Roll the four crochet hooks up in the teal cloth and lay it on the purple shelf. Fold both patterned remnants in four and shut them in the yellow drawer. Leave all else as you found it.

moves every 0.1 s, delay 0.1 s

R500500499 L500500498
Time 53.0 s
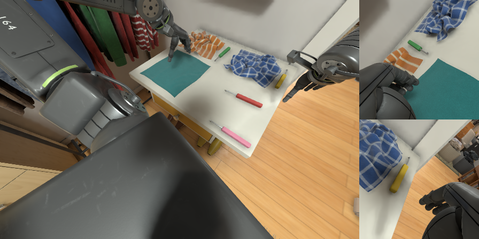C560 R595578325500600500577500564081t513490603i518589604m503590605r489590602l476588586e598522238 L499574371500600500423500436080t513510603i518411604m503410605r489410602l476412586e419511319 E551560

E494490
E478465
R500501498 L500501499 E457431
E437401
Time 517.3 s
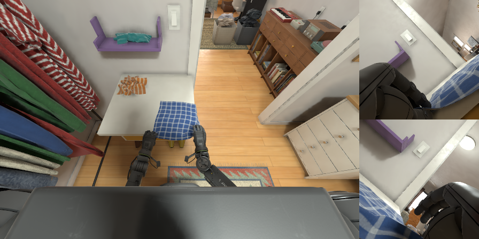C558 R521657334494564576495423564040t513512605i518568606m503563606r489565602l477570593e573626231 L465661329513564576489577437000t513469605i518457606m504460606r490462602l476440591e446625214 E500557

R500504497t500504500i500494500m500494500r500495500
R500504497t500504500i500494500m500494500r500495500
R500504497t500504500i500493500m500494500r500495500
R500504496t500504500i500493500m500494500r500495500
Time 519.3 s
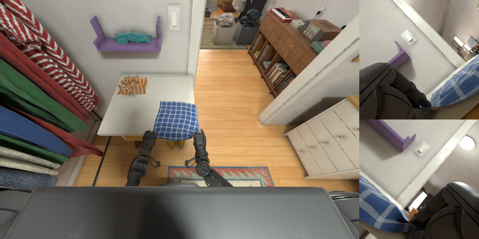C558 R522661330494564576495423564000t513530605i518541605m503540606r489539602l476573592e574626229 L465661329513564576489577437000t513469605i518457606m504460606r490462602l476440591e446625214 E500557

Rt501515495i498492497
hold
Rl500501500
hold
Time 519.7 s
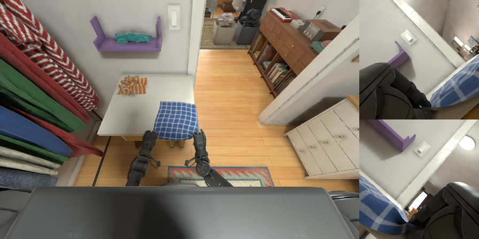C558 R522661330494564576495423564000t513531605i519541605m504539606r489539602l477573592e574626229 L465661329513564576489577437000t513469605i518457606m504460606r490462602l476440591e446625214 E500557

hold
Rl500501500
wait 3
R501494502499500500500 L500494502499500501500
R501486506498500500500 L500486506498500501500
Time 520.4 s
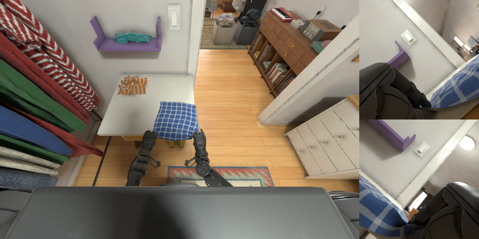C558 R522661330494564576495423564000t513531605i519541605m504539606r489539602l477575592e574626229 L465661329513564576489577437000t513469605i518457606m504460606r490462602l476440591e446625214 E500557

R500476510496499500500 L501475510496500501500
R500469514494499500500 L501467513495500501500
R500463516494499500500 L501462515495500501500
R501461517494499500500 L500461517495500501500
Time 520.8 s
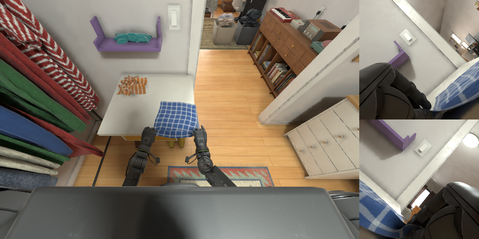C558 R522654333494568573495427568000t513531605i519541605m504539606r489539602l477575592e572626228 L465654332512567573488574434000t513469605i518457606m504460606r490462602l476440591e443625214 E500557

R500462519495499499500 L500462519496500500500
R500465522495499499500 L501464522496500500500
R500467524495499499500 L501465524496499501500
R500467524495499500500 L501465525496499501500
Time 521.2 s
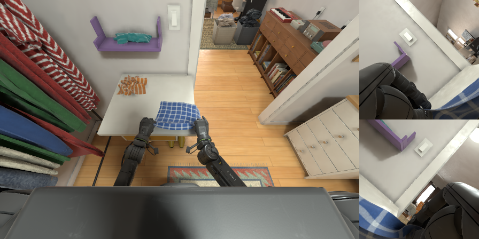C558 R522641339494573568494431572000t513531605i519541605m504539606r489539602l477575592e573627233 L465641339512572569488570429000t513469605i518457606m504460606r490462602l476440591e437626220 E500557

R500467524496499500500e514496544 L501465525496499501500
R501467524496499500500e511494545 L500465525496500501500
R500466525496499499500 L500465524496500501500
R501466525496499499500 L501465524496500501500
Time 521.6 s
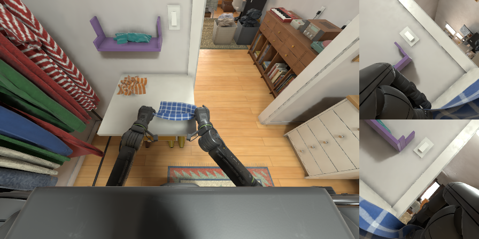C558 R522629348493576564493435576000t513531605i519541605m504539606r489539602l477575592e577626247 L465628347510575565488566426000t513469605i518457606m504460606r490462602l476440591e435628232 E500557

R500465524496499500500 L501464524496499501500
R501465523496499500500 L501464524496499501500
R501465523497499500500 L501464523497499500500
R501465522498499500500 L501464522497499500500
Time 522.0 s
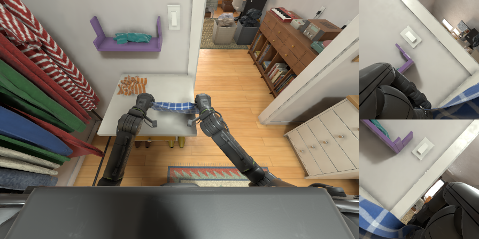C558 R522615358493580560491440580000t513531605i519541605m504539606r489539602l477575592e577622265 L465614357509579561488561422000t513469605i518457606m504460606r490462602l476440591e433628251 E500557

R500465522498499500500 L500464522497499500500
R500464522 L500463522
R501464522498499500500 L500463522498500501500e491481550
R501465521 L501464521498500501500e488477549
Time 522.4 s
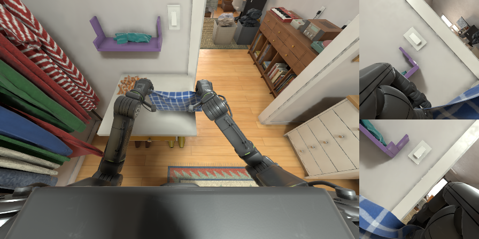C558 R521603366493582557490442581000t513531605i519541605m504539606r489539602l477575592e575618277 L465602365508581558489559420000t513469605i518457606m504460606r490462602l476440591e433624267 E500557

R500471518 L500470518498499501500e491478542
R500477513499500500500 L500477514498499500500
R501486507 L500486507
L501493502
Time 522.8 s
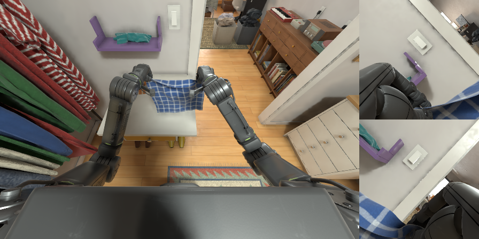C558 R521594371492582556490443582000t513531605i519541605m504539606r489539602l477575592e574614284 L465593371507583556489556418000t513469605i518457606m504460606r490462602l476440591e431619276 E500557

hold
hold
hold
hold
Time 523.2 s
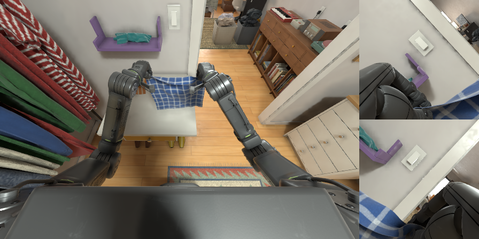C558 R522592372492583556490444582000t513531605i519541605m504539606r489539602l477575592e573613286 L465591372507583556489556418000t513469605i518457606m504460606r490462602l476440591e431618278 E500557

hold
hold
hold
hold
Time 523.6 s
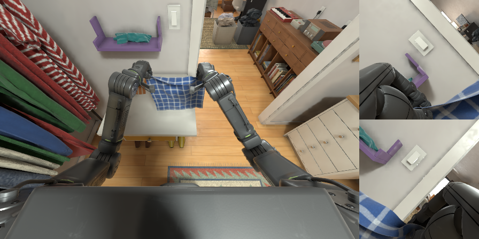C558 R521592372492583556490444582000t513531605i519541605m504539606r489539602l477575592e573613285 L465591372507583556489556418000t513469605i518457606m504460606r490462602l476440591e431618278 E500557

hold
hold
hold
hold
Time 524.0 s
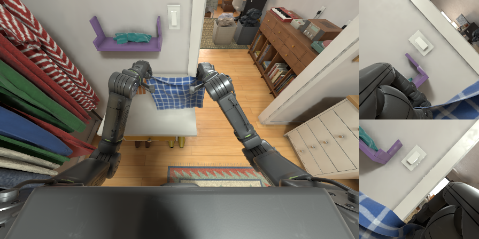C558 R521592372492583556490444582000t513531605i519541605m504539606r489539602l477575592e573613285 L465591372507583556489556418000t513469605i518457606m504460606r490462602l476440591e431618278 E500557

hold
hold
hold
hold
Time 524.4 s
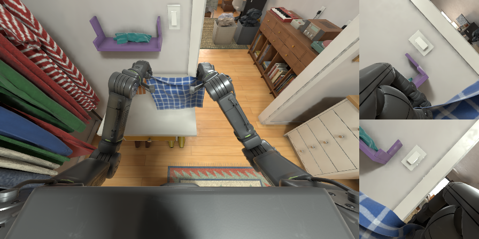C558 R521592372492583556490444582000t513531605i519541605m504539606r489539602l477575592e573613285 L465591372507583556489556418000t513469605i518457606m504460606r490462602l476440591e431618278 E500557

hold
hold
R501504495499500500500 L499500493499500500500
R501509489 L498502487498500501500
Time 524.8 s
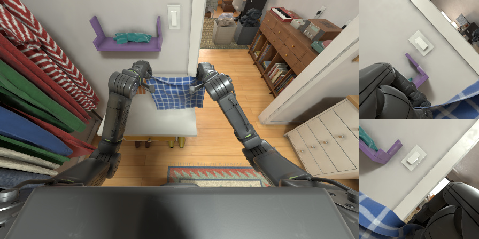C558 R521592372492583556490444582000t513531605i519541605m504539606r489539602l477575592e573613285 L465591372507583556489556418000t513469605i518457606m504460606r490462602l476440591e431618278 E500557

R500515482497500499500 L498508481497500501500
R500520477496500499500e507506487 L499516477496500501500
R500523476495500499500 L500522475495500500500
R501526476495500499500 L500525475495500501500
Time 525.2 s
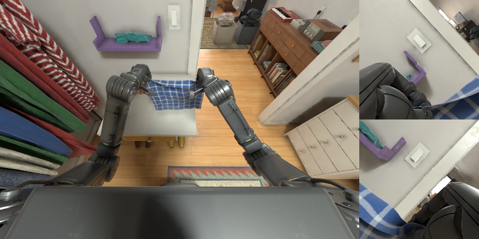C558 R521596367493584553489446584000t513531605i519541605m504539606r489539602l477575592e574615282 L464593366507585553489553416000t513469605i518457606m504460606r490462602l476440591e430619275 E500557

R500527476495500500500 L501526475495500501500
R500527475496500500500 L500526475496500501500
R500526475496500500500 L500526475497500500500
R501526475497500499500 L501526475497500500500
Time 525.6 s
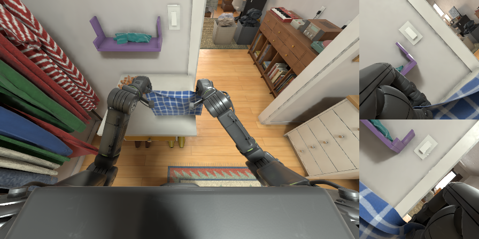C558 R522606359493587549489451586000t513531605i519541605m504539606r489539602l477575592e577618275 L464602358506587548488549413000t513469605i518457606m504460606r490462602l476440591e429623266 E500557

R501526475497500499500 L501526475497500500500
R500526475497500500500 L501526475496500501500
R500526475496500500500 L500526475
R500526476496500500500 L500526475497500501500
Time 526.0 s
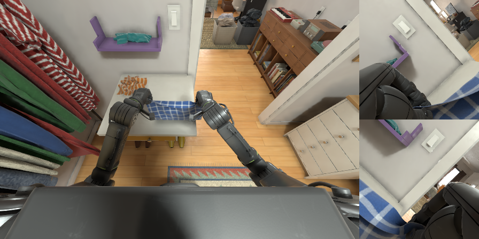C558 R522614351494589545489454588000t513531605i519541605m504539606r489539602l477575592e579621266 L464611350506589545488546412000t513469605i518457606m504460606r490462602l476440591e427626255 E500557

R500526476496500499500 L500526475497500501500
R500526475497500499500 L501527475496500500500
R500526475497500499500e508502478 L501526475496500500500
R501526475497500500500 L500526475
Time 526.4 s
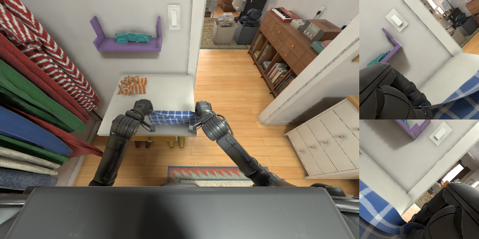C558 R522623342495591541488458590000t513531605i519541605m504539606r489539602l477575592e580623257 L464620341505591542488542410000t513469605i518457606m504460606r490462602l476440591e426627244 E500557

R501525475497500500500 L500525474497500501500
R500524475 L500524475
R500521478498500500500 L501521478498500501500
R500517483 L500516483498500500500
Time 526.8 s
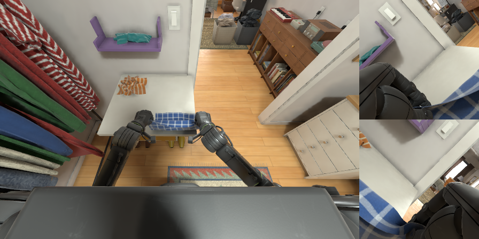C558 R522632334495592539488461591000t513531605i519541605m504539606r489539602l477575592e583624249 L464628332505592538488539409000t513469605i518457606m504460606r490462602l476440591e425626233 E500557

R500510490 L500510489
R500506495 L500505495
hold
hold
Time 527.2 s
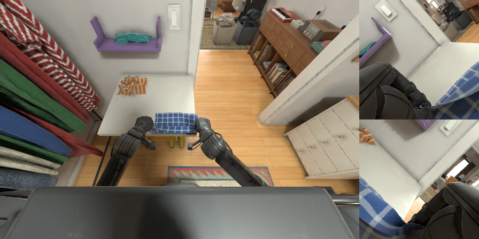C558 R522636330495593538488462592000t513531605i519541605m504539606r489539602l477575592e584624245 L464632328505593537488537408000t513469605i518457606m504460606r490462602l476440591e425625228 E500557

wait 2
L501501499
R501501499 L500502499
Re501493501 Le499493499
Re501488499 Le499488497
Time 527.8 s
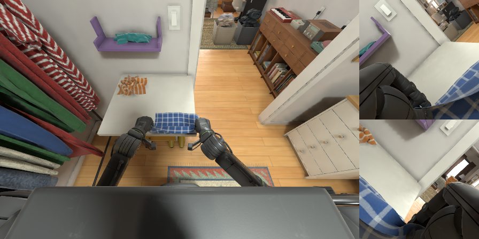C558 R522636330495593537488462592000t513531605i519541605m504539606r489539602l477575592e584624244 L464633328505593537488537408000t513469605i518457606m504460606r490462602l476440591e425625228 E500557

Re500484497 L501501499e500483495
R500502499e499482496 Le501481494
Re499479495 Le502478494
Re499477495 Le502476494
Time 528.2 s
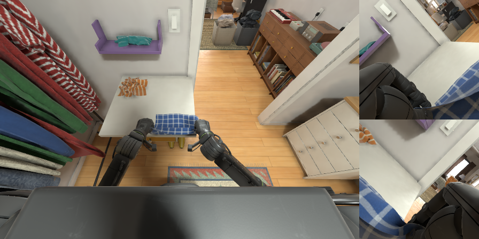C558 R522641330495593537488462592000t513531605i519541605m504539606r489539602l477575592e584623243 L464637328505593537488537408000t513469605i518457606m504460606r490462602l476440591e425625226 E500557

Re498476495 Le503475494
Re497476495 Le503475494
Re497476495 Le504475495
Re497476495 Le504475496
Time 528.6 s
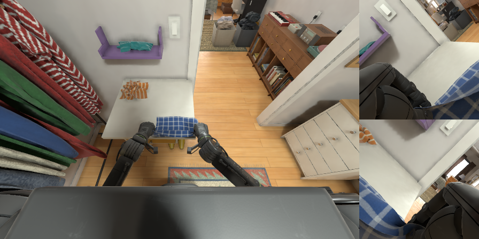C558 R522649330495593537488462592000t513531605i519541605m504539606r489539602l477575592e583624241 L464646328505593537488537408000t513469605i518457606m504460606r490462602l476440591e426625224 E500557

Re496476496 Le504475496
Re496478497 Le504477497
Re496480497 L500500499e503480498
Re497484498 Le503483499
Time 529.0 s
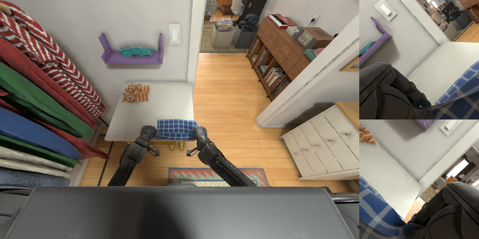C558 R522659330495593537488462592000t513531605i519541605m504539606r489539602l477575592e581624239 L464655328505593537488537408000t513469605i518457606m504460606r490462602l476440591e428624222 E500557

R501500499e498487499 Le502487499
R501500499e499491499
hold
hold
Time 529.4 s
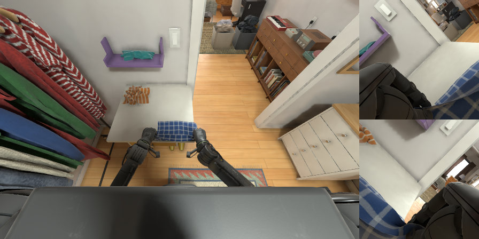C558 R522663330495593537488462592000t513531605i519541605m504539606r489539602l477575592e580625239 L464660328505593537488537408000t513469605i518457606m504460606r490462602l476440591e429625222 E500557

hold
hold
R501501502497502500500 L501501503498498500500
R501502505494504499500 L502502508495496501500
R502504510490506499500 L503504514491493501500
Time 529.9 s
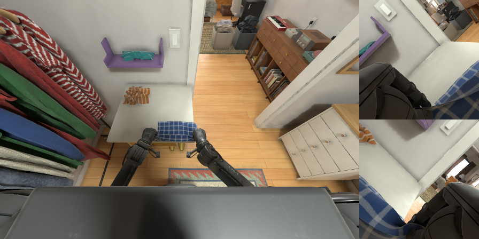C558 R522664330495593536489464593000t513531605i519541605m504539606r489539602l477575592e580625240 L464660329505593536489536407000t513469605i518457606m504460606r490462602l476440591e431626224 E500557

R502505514487508499500 L505505519488491501500e513508532
R502505517485509499500 L505505521485490501500e510507540
R502505518484510499500 L505505522484489501500e506505545
R501506517484509500500 L504506521484490500500e503503547
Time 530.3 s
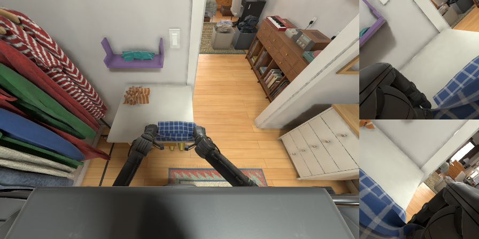C558 R523665334499597524497476597000t513531605i519541605m504539606r489539602l477575592e576626246 L465662334501597524497524403000t513468605i518457606m504460606r490462602l476440591e434628232 E500557

R501507516484509501500 L504507520484491499500e501500547
R502508516484508502500 L503507518484491499500e499497547
R502508517483508502500 L502507518483491498500e499494547
R502508517483508502500 L502508518483492498500e500492547
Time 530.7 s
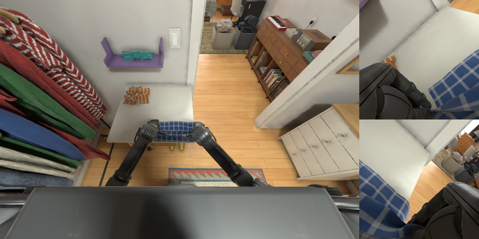C558 R523668339500600504508496600000t513531605i519541605m504539606r489539602l477575592e570627255 L466664341500600505509505401000t513468605i518457606m504460606r490462602l476440591e435628247 E500557

R502508516484508502500e487493534 L503508518484492498500e501490545
R502507513486507502500e493492532 L502507515486493499500e502490539
R501505510490506501500e497492527 L502505511489495499500e502491530
R501503506494503500500 L501502506494497499500e501494518
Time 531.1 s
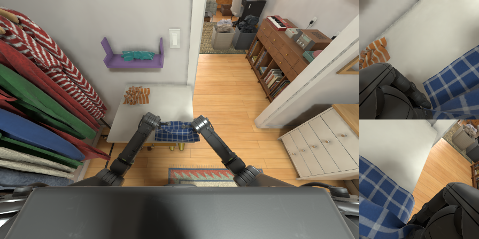C558 R524671345497598483518517597000t513531605i519541605m504539606r489539602l477575592e565624268 L467667346503599484519483403000t513468605i518457606m504460607r490462602l476440591e435625264 E500557

R501501502 L501501502
hold
L501500499500500500500
L501500499
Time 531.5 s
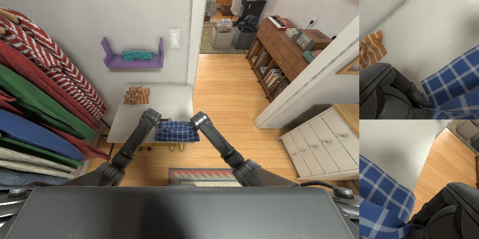C558 R523671346497598479519521596000t513531605i519541605m504539606r489539602l477575592e564624269 L467668348504598480521480404000t513468605i518457606m504460607r490462602l476440591e435624266 E500557

hold
hold
L500501499
R501501500 L500501500
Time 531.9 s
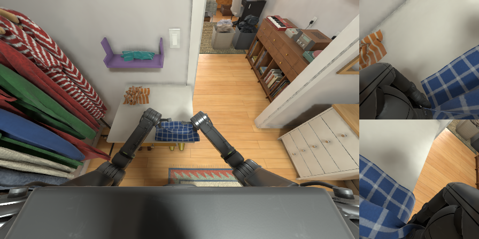C558 R524671346497598479519521596000t513531605i519541605m504539606r489539602l477575592e564624270 L467668348504598480521480404000t513468605i518457606m504460607r490462602l476440591e435624266 E500557

R502502502499499501500 L499503503499501500500
R503504506499498501500 L498505507499503500500
R503505510498496501500e503494514 L497507510498504500500
R503506511498495501500e505492516 L497508511498505500500
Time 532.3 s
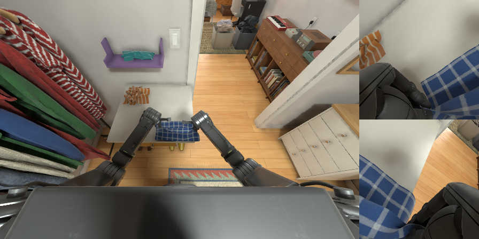C558 R524672348496597478517522596000t513531605i519541605m504539606r489539602l477575592e565623272 L467669350504598479518478404000t513468605i518457606m504460607r490462602l476440591e435623269 E500557

R504505509498496500500e507492516 L497507510498504500500
R503504506499497500500e505493512 L499505507499503499500
hold
R501501500 L500501500
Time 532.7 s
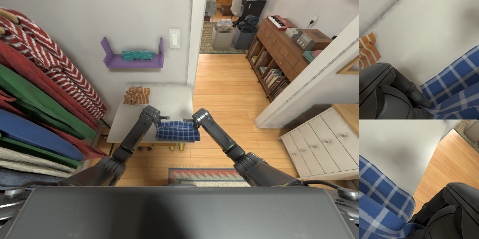C558 R525673350497597476513524596000t513531605i519541605m504539606r489539602l477575592e566621275 L466671352503597476514476404000t513468605i518457606m504460607r490462602l476440591e435622271 E500557

hold
hold
hold
R501504503502499500500 L501504503502501501500
